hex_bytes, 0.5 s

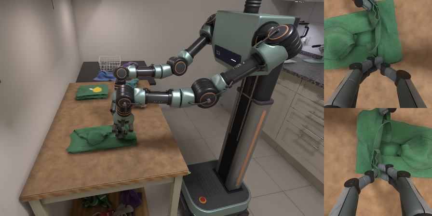R -192 559 849, 0 96 -28, -90 -12 -41, 0, tips 0 -6 146, 12 7 148, -12 12 145. L -155 558 710, -13 96 25, 99 11 8, 0, tips 0 2 144, 12 3 144, -12 -7 146. Base. Camera 632, 3 50 87, 100 -5 0

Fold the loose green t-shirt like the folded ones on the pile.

7FD806803800800800FFF8008008008008008008008008008007F9804800800800FFE800800800800800800800800800DE67D4803
